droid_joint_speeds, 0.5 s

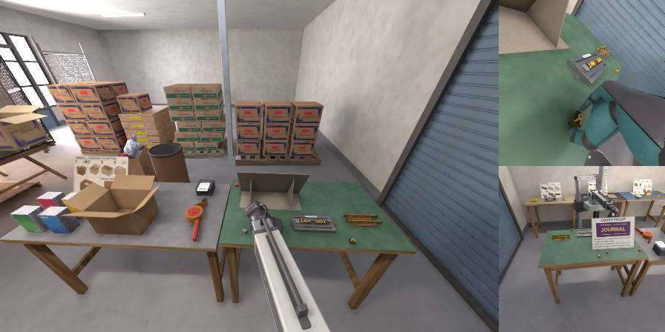R joints 3 84 41 -37 -86 95, 573 -140 24, 0 0 -100, -9 -100 0, 20, tips 15 21 122, 15 74 123, 7 36 87, -9 31 78, -18 32 70. Torso joints 582. Base. Camera 41 146 786, 83 -23 -51, -27 -96 0

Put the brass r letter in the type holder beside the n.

[0.00, 0.00, 0.000, 0.00, 0.00, 0.00, 0.89, 0.000, 0.014, 0.000, 0.000, -0.016, 0.000, 0.000, 0.000, 0.000, 0.000, 0.000, 0.000, 0.000, 0.000, 0.000, 0.000, 0.000, 0.000, 0.000]
